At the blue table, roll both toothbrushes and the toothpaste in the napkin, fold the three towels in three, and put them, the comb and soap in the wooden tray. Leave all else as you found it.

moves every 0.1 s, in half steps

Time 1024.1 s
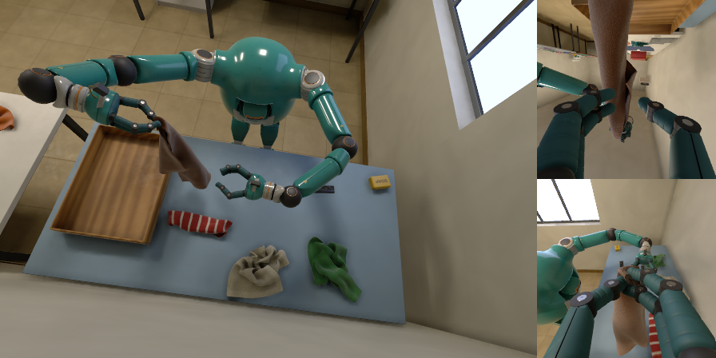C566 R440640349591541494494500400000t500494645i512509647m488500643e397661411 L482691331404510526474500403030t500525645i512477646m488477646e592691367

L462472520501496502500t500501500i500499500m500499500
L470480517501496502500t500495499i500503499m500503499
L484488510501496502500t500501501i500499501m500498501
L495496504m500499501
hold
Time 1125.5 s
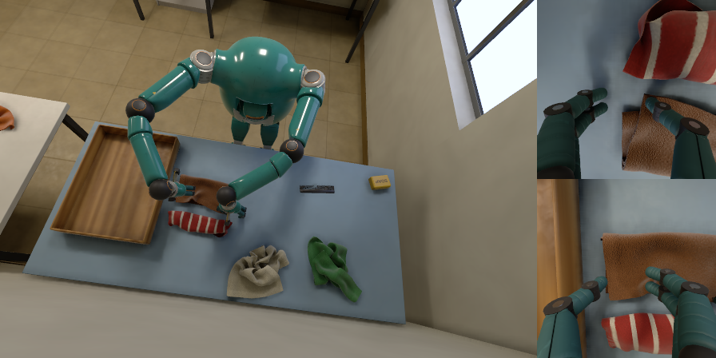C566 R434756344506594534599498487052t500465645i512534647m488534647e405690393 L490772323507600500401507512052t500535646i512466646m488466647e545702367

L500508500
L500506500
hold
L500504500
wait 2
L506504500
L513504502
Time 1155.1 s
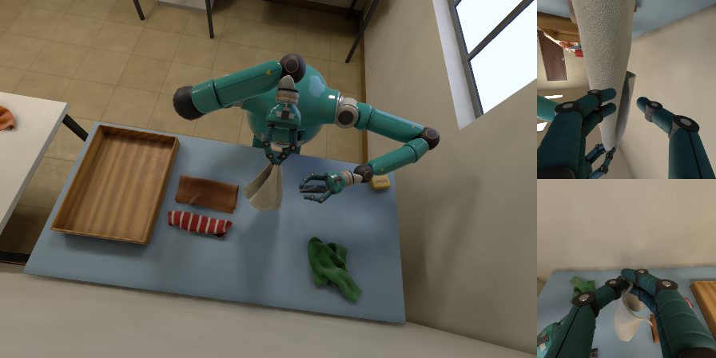C566 R522645329490553416401500512000t500495645i512501645m488506648e460644370 L558708329405508469531500405027t500523645i512478646m488478646e678691383

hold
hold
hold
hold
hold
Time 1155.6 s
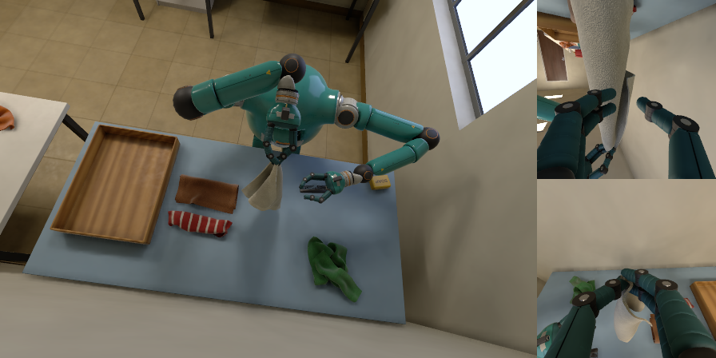C566 R522645329490553416401500512000t500495645i512501645m488506648e460644370 L558708329405508469531500405027t500523645i512478646m488478646e678691383

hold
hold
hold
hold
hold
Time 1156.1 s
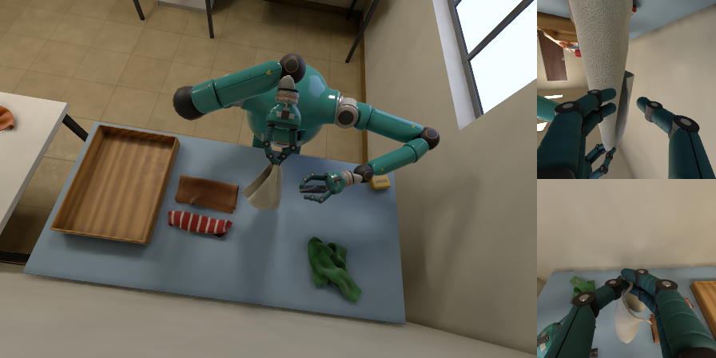C566 R522645329490553416401500512000t500495645i512501645m488506648e460644370 L558708329405508469531500405027t500523645i512478646m488478646e678691383

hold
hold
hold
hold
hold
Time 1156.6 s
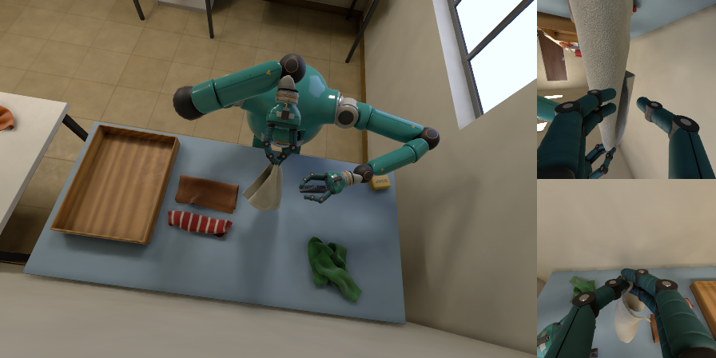C566 R522645329490553416401500512000t500495645i512501645m488506648e460644370 L558708329405508469531500405027t500523645i512478646m488478646e678691383

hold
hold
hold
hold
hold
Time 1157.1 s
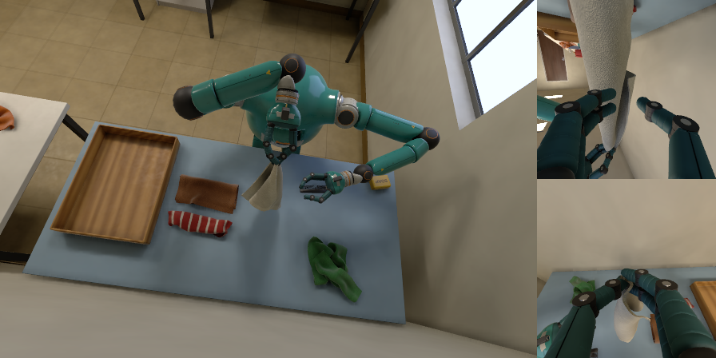C566 R522645329490553416401500512000t500495645i512501645m488506648e460644370 L558708329405508469531500405027t500523645i512478646m488478646e678691383

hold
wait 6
L488500491500506500500t500499500i500502500m500501500
L479498484500514500500t500496499i500503499m500503499
L471496478500518500500t500498500i500501500m500502500
L463498473500518500500t500493498i500505499m500506499
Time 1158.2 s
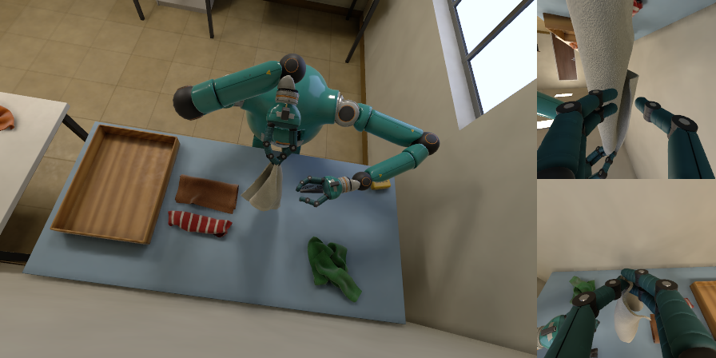C566 R522645329490553416401500512000t500495645i512501645m488506648e460644370 L553707325403508479521500402023t500520645i512480646m488480646e674689376

L456500471500520500500t500499500i500501500m500501500
L453500468500520500500t500502501i500499501m500499501
L455498467500520500500m500497501
L457498468500520500500
L460498472500520500500
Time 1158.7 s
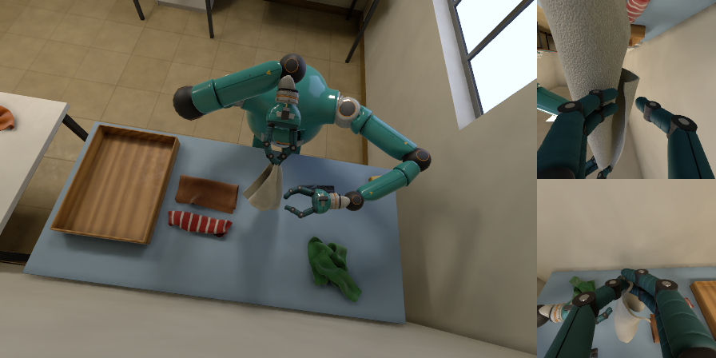C566 R522645329490553416401500512000t500495645i512501645m488506648e460644370 L540707317400508499501500400024t500521645i512480647m488480647e662691359

L467498478499520498500
L478498485499516498500
L489500493500508500500
L497500499
hold
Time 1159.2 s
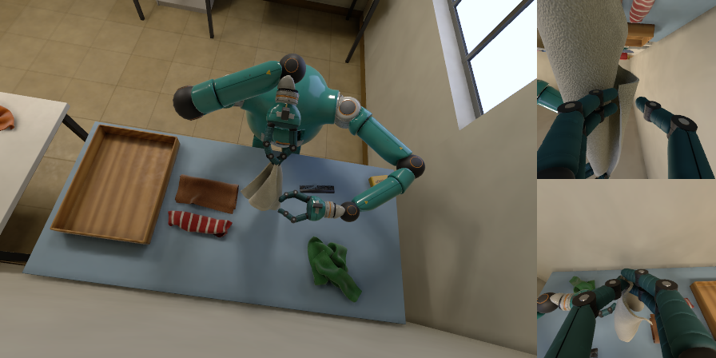C566 R522645329490553416401500512000t500495645i512501645m488506648e460644370 L536707314401509509491500400024t500521645i512480647m488480647e655692352

hold
hold
hold
hold
L500498500
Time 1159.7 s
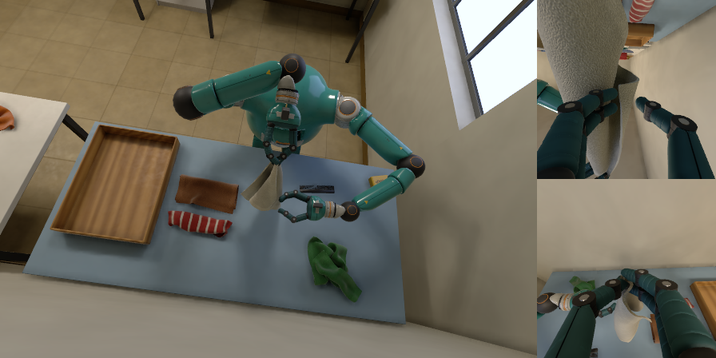C566 R522645329490553416401500512000t500495645i512501645m488506648e460644370 L536707314401509509491500400024t500521645i512480647m488480647e655691352

hold
hold
hold
hold
hold
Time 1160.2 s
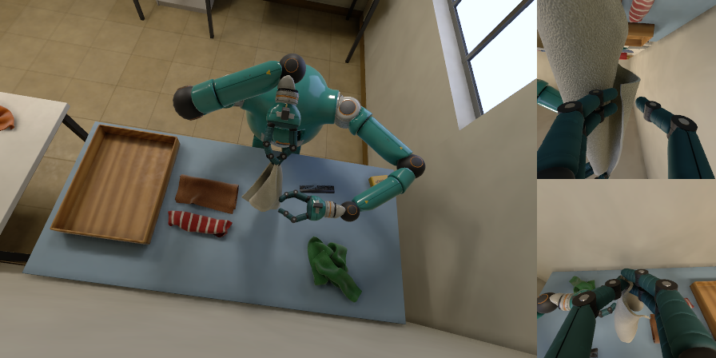C566 R522645329490553416401500512000t500495645i512501645m488506648e460644370 L536707314401509509491500400024t500521645i512480647m488480647e655691352

hold
hold
hold
hold
hold
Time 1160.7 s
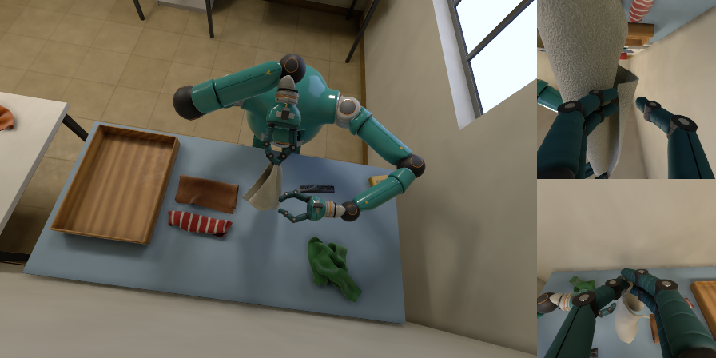C566 R522645329490553416401500512000t500495645i512501645m488506648e460644370 L536707314401509509491500400024t500521645i512480647m488480647e655691352

L491500505
L482500509
L476498511
L475498509
L475500507
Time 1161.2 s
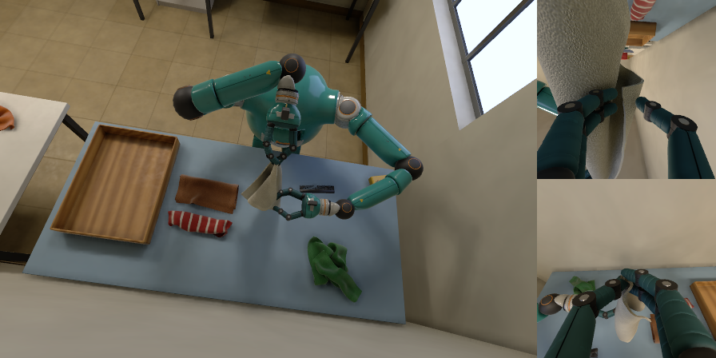C566 R522645329490553416401500512000t500495645i512501645m488506648e460644370 L531707316401509509491500400024t500521645i512480647m488480647e653692350

L474500505e483492489
L475500502e481494488
L477500500
L479502501
L484500502
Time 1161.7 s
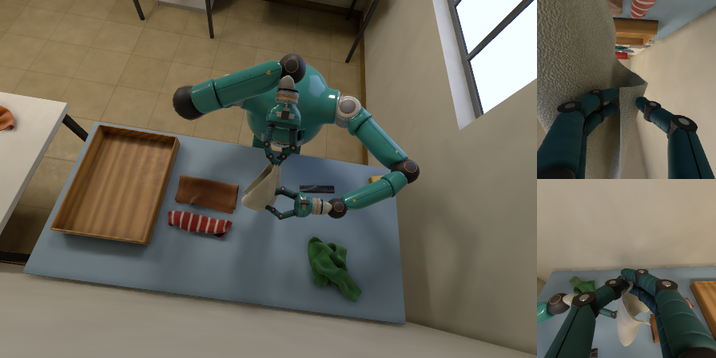C566 R522645329490553416401500512000t500495645i512501645m488506648e460644370 L524707317401508509491500400024t500521645i512480647m488480647e648691347

hold
L497498499
hold
L500500500
hold
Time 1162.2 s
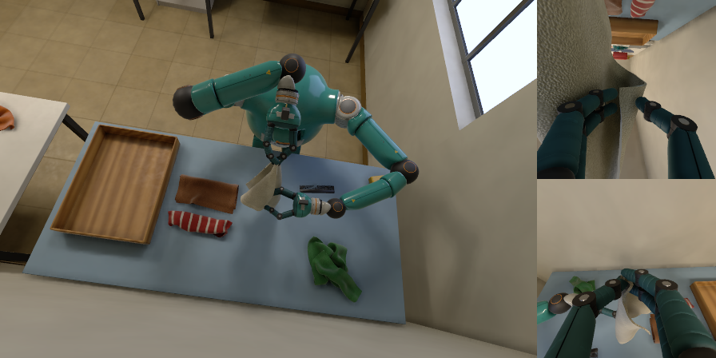C566 R522645329490553416401500512000t500495645i512501645m488506648e460644370 L524707316401508509491500400024t500521645i512480647m488480647e647691346

hold
hold
R497500499496498501500 L530500494
R496500495492496501500e484498510 L558500490
R497500492492496501500 L567500487
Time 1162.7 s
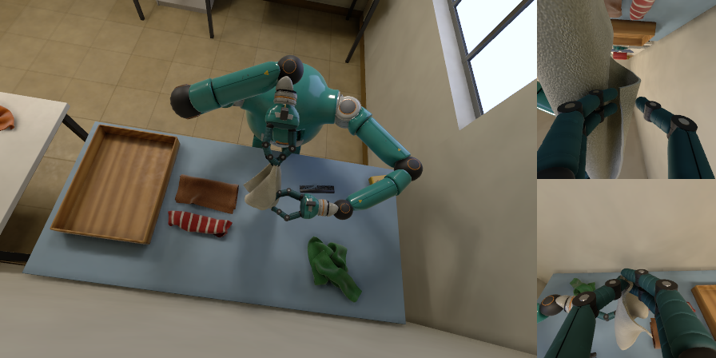C566 R521645328491550414401500510000t500495645i512501645m488506648e459644371 L532707315401509508492500400024t500521645i512480647m488480647e652691349

R496500495490496501500e481498513 L561500487
R494502494485496501500 L547500488
R491502493479496501500e480516498 L533500491500502500500
R493502492478496499500e483526487 L525498491
R493502492478496499500e484530484 L523500492
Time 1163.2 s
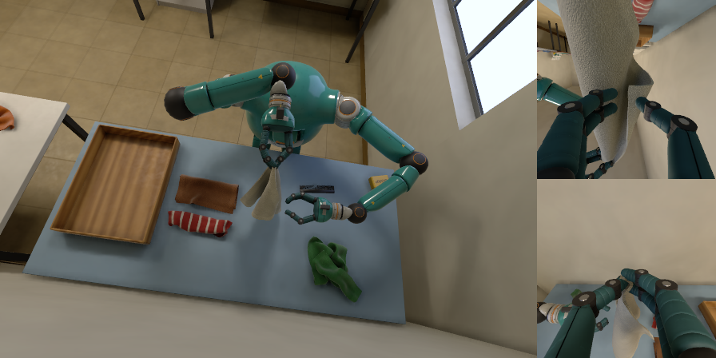C566 R520645326495535406400501506000t500495645i512501645m488506648e453647371 L543706313401509509491500400024t500521645i512480647m488480647e658690354

R493502492477496502500e483528489 L522500490
R493502492477496502500e480526492 L520500491500502500500
R494500494477496500500e480526492 L518496491
R494500494477494500500e479526495 L516498492500502500500
R493502492477496502500e477526495 L514500493
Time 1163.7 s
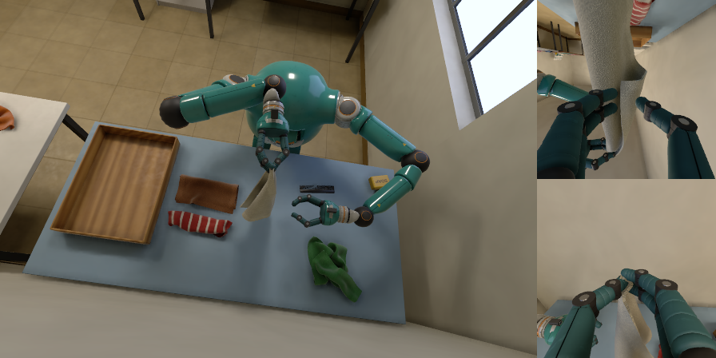C566 R518645324499513401400501502000t500495645i512501645m488506648e448654369 L548706310401509511489500401024t500521645i512480647m488480647e659690356

R493502492477496502500e480526497 L514498491
R495502491477496500500e481530494 L512500492
R493502492477496500500e482530496 L511500494500502500500
R494502494477496502500e482530496 L511498494
R496502495477494502500e484540491 L509498495
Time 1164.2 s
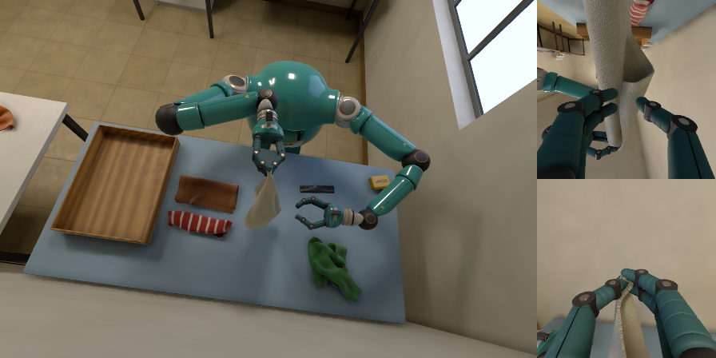C566 R516645322503492400400500497000t500495645i512500645m488506648e443662368 L552706309401509511489500401024t500521645i512480647m488480647e660690356

R496502495477494500500e488544489 L507500495
R495502493478496499500e487546488 L507500495500502500500
R497500497487498500500e495530491
hold
R501500502498500501500
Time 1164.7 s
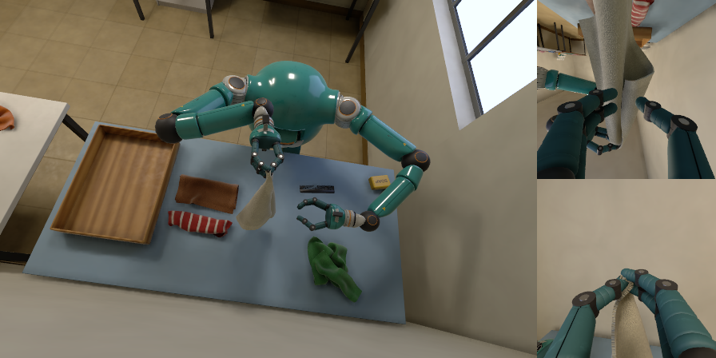C566 R516645321505480402400500495000t500496645i512500644m488506648e441671365 L553706308401509512488500401024t500521645i512480647m488480647e660690356

hold
R499500498
hold
hold
hold
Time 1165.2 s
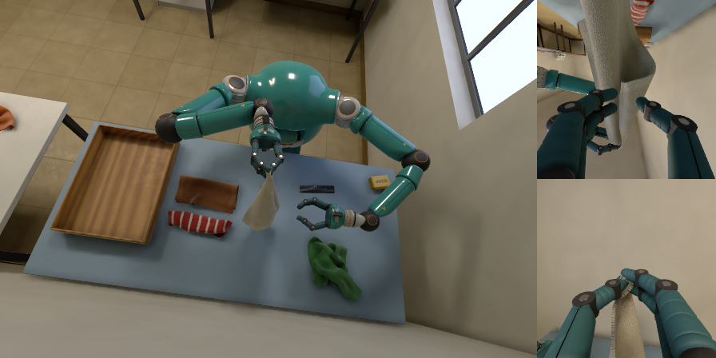C566 R516645321505479402400500495000t500496645i512500644m488506648e441671365 L553706308401509512488500401024t500521645i512480647m488480647e660690356

hold
hold
hold
hold
hold
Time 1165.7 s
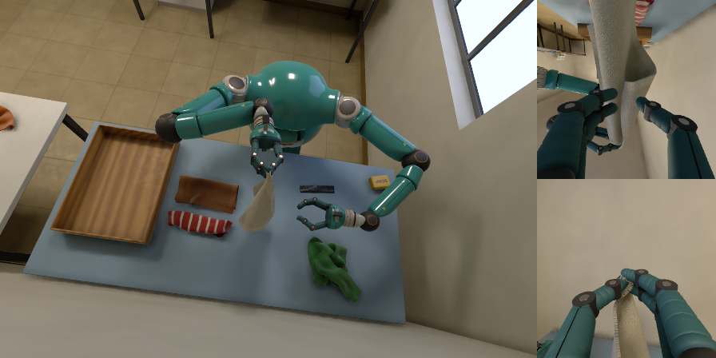C566 R516645321505479402400500495000t500496645i512500644m488506648e441671365 L553706308401509512488500401024t500521645i512480647m488480647e660690356

hold
hold
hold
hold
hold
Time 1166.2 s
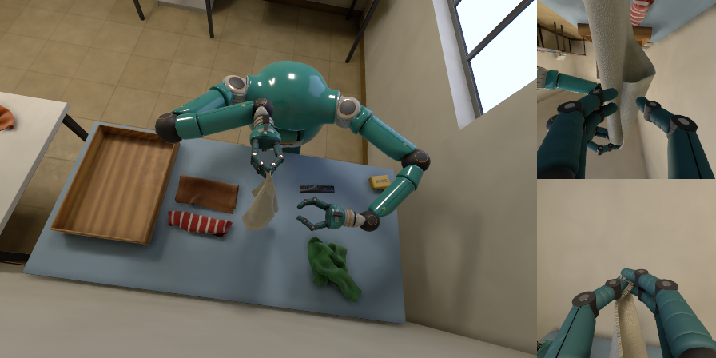C566 R516645321505479402400500495000t500496645i512500644m488506648e441671365 L553706308401509512488500401024t500521645i512480647m488480647e660690356

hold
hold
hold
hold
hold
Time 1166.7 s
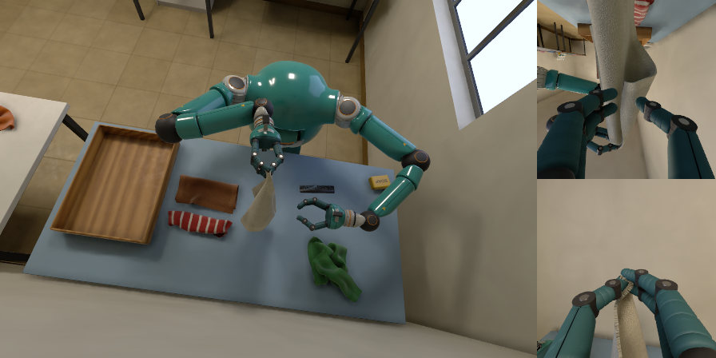C566 R516645321505479402400500495000t500496645i512500644m488506648e441671365 L553706308401509512488500401024t500521645i512480647m488480647e660690356

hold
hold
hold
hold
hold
